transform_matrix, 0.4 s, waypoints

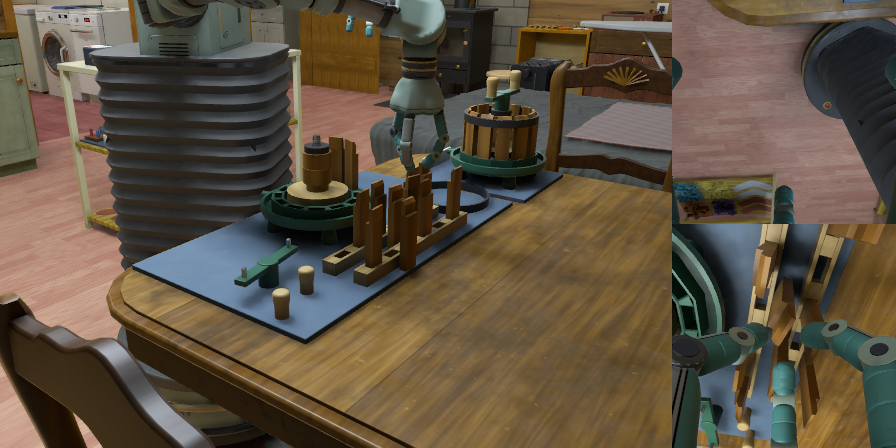R 573 -366 866, -2 1 -100, 74 -68 -2, 28, tips 0 -22 147, 19 11 147, -19 11 146. L 413 198 1044, 0 0 -100, 0 -100 0, 142, tips 0 82 147, 71 -41 147, -71 -41 147. Base. Camera 664 -1477 1186, -19 91 -37, 98 20 -1
right matrix: 0.677 0.736 -0.015 0.573 0.736 -0.677 0.014 -0.366 0.000 -0.020 -1.000 0.866; gripper: 0.028; thumb: 0.000 -0.022 0.147; index: 0.019 0.011 0.147; middle: -0.019 0.011 0.146
left matrix: 1.000 0.001 0.000 0.413 0.001 -1.000 -0.002 0.198 0.000 0.002 -1.000 1.044; gripper: 0.142; thumb: 0.000 0.082 0.147; index: 0.071 -0.041 0.147; middle: -0.071 -0.041 0.147
base: 0.000 0.000 0.000

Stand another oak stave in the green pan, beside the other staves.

right matrix: 0.658 0.753 -0.012 0.573 0.753 -0.658 0.010 -0.365 -0.001 -0.016 -1.000 0.830
left matrix: 1.000 0.001 -0.002 0.414 0.001 -1.000 -0.001 0.198 -0.002 0.001 -1.000 1.044
